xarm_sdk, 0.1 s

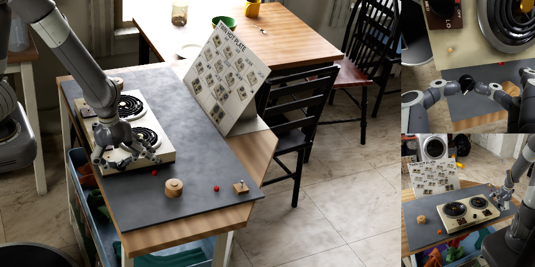R 395 -176 950, 19 -3 -98, 97 -18 19, 23, tips 0 -26 158, 30 104 172, 0 20 160, -30 113 167. Base. Camera -41 -1405 2050, 40 70 -59, 89 -45 8
arm.set_servo_cartesian([394.5, -175.6, 949.9, 169.1, 0.0, 79.5])
arm.set_gripper_position(128)
arm.move_thumb(0.0, -25.8, 158.1)
arm.move_index(30.3, 104.0, 172.2)
arm.move_middle(0.0, 20.4, 160.4)
arm.move_ring(-30.3, 112.6, 167.1)
base.move(0.0, 0.0, 0.0)

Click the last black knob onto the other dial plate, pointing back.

arm.set_servo_cartesian([394.1, -147.4, 988.8, 169.1, 0.0, 90.5])
arm.set_gripper_position(46)
arm.move_thumb(0.0, -13.8, 153.1)
arm.move_index(30.3, 103.9, 172.3)
arm.move_middle(0.0, 1.5, 150.4)
arm.move_ring(-30.3, 111.6, 167.1)
